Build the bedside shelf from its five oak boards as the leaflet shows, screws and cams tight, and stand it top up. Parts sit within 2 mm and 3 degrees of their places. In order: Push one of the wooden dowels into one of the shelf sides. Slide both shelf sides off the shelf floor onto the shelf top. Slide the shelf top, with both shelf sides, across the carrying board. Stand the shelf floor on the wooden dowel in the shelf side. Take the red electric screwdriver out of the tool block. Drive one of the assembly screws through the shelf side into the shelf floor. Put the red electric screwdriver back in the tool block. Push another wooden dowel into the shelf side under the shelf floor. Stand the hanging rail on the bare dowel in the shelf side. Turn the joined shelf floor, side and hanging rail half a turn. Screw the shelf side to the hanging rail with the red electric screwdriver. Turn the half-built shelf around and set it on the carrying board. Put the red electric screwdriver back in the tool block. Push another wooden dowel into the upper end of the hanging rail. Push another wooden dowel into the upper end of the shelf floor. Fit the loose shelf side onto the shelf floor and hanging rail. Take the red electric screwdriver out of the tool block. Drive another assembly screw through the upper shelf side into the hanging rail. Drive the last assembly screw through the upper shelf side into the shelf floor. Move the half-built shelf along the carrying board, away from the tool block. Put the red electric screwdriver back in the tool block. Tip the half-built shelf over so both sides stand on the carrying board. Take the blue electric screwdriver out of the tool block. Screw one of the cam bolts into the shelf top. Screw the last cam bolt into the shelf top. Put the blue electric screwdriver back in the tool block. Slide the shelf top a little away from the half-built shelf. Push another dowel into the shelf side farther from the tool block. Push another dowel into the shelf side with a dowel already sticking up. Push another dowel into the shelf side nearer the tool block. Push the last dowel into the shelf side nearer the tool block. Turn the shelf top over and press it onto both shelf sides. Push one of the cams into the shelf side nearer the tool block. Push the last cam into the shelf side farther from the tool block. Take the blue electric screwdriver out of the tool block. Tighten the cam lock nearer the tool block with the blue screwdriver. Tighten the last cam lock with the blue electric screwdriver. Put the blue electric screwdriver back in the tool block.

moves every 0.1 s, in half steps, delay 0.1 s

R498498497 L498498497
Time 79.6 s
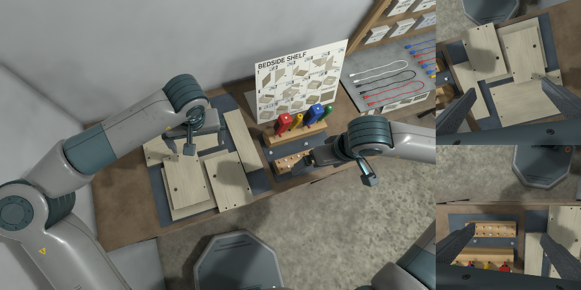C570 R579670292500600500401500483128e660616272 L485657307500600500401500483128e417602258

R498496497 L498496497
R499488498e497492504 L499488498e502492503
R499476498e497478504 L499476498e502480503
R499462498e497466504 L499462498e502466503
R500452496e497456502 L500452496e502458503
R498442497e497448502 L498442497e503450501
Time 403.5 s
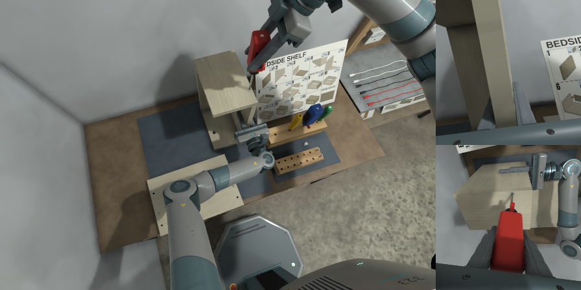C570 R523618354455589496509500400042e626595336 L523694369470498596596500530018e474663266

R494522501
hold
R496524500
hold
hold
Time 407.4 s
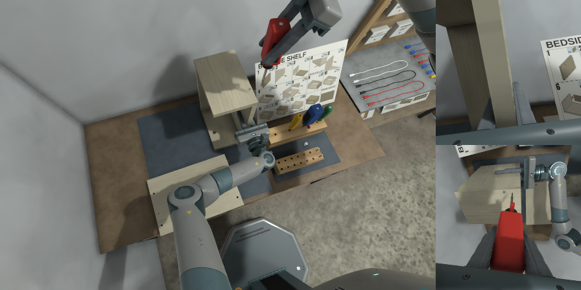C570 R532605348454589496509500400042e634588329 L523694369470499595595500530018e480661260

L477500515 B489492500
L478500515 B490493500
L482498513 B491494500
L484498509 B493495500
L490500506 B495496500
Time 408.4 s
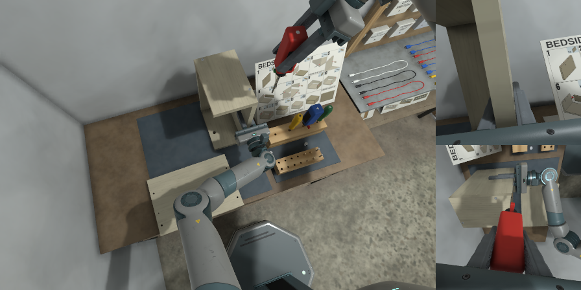C570 R538605343454589496509500400042e639588325 L523694369470499595595500530018e484658257

hold
L501496497500500500500
R501498497
R501504497e496510500 Le499504503
R501514497e496518500 Le496510505
R500522496e496528500 Le490516506
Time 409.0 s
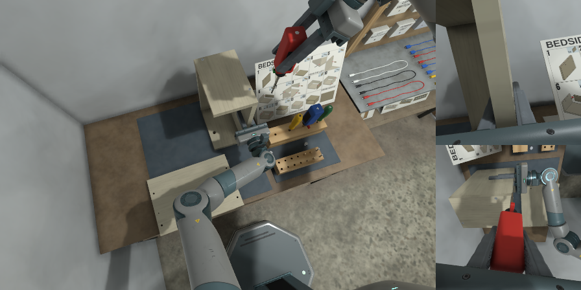C570 R538607343454589496509500400042e639589325 L523694369470499595595500530018e483659257

R500530496e496534500 L501494497e486520508
R500536496e496540500 Le484524509
R500540496e496546500 Le484526509
R500542496e496548500 Le484526509
R502544495e496550500 Le485526511
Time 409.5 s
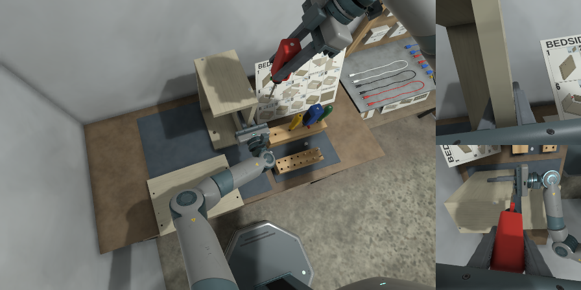C570 R538616343454589496509500400042e639598325 L523694369469499595595500531018e479664258

R502544495e496550500 Le485526511
R503542496e496548500 L499496498e487526510
R501536497e494542501 Le491524508
R501530497e494534501 Le492520507
R500522496e494526501 Le496514505
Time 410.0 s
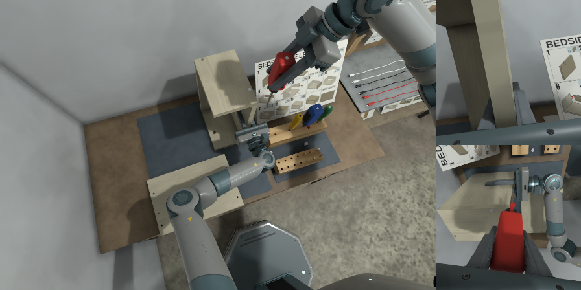C570 R538625343454589496509500400042e639608325 L523694369469499595595500531018e476670260

R500514496
hold
hold
hold
hold
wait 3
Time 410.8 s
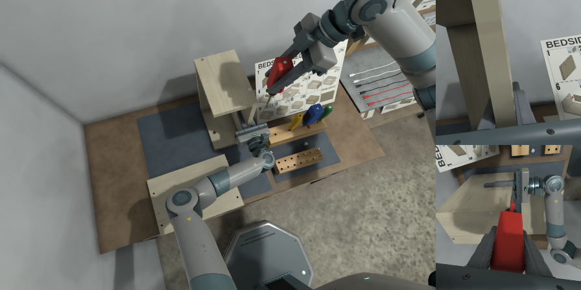C570 R538627343454589496509500400042e639610325 L523694369469498595595500531018e476671260

hold
R506510499498512497500
R513526502497524490500
R521548504494542485500
R529562507494554481500 L501498497
R537574509495562480500
R543580510496566481500
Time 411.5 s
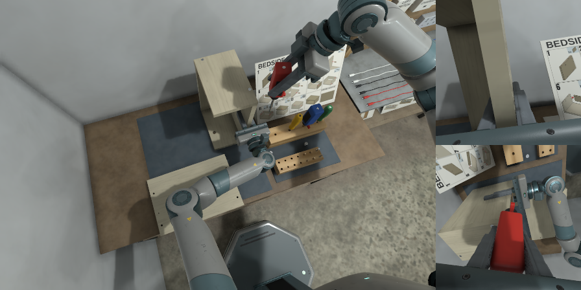C570 R542636344463593504482498402042e641612325 L523694369469498595595500531018e476671260

R547584510500568484500
R551588508502570487500
R552590507507570492500
R554592506510570497500
R553592505513570502500
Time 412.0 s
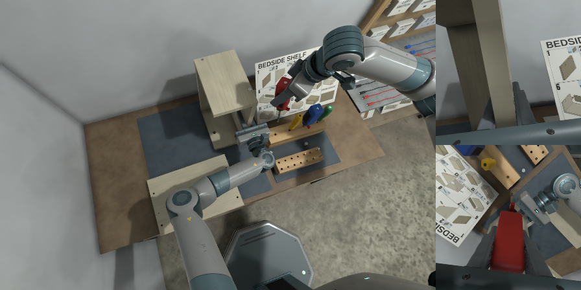C570 R552656347479595521435503424042e647620324 L523694369469498595595500531018e476671260

R554592502516568507500e537558488
R550588499517564513500e540564485
R544584496517558518500e540566482
R529574495512540516500
R518564495506522510500 L501494497
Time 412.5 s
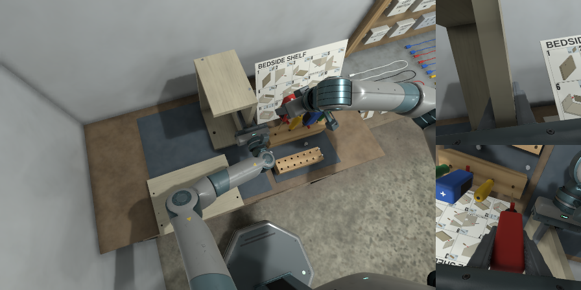C570 R563677348486590541407502464042e656634320 L523694369469498595595500531018e475671260

R506540494502508503500 L501478497
L498462497
R500500496 L483450491
L463444484
L430454473
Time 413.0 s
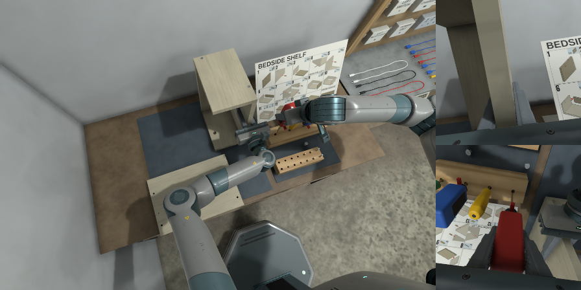C570 R565685349487589543405500470042e657637319 L522691369470504595595498530018e471669259

L402462465e422476464
L383474460e411474452
L376478460e410472445
L376484460e414476441
L378486459e419476438
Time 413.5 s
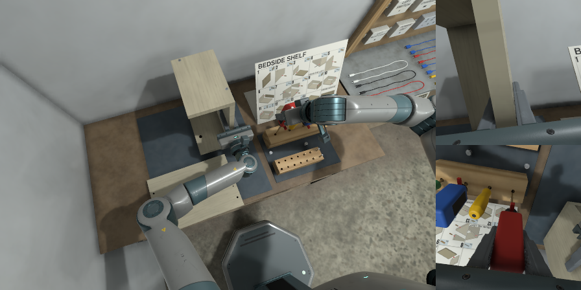C570 R564684348487589543405500470042e657637319 L501688361470502595595497530018e451664248

L380486458e424474435
L380484458e429472432
L380486458e434470432
L379488456e438470431
L380488458e445474430
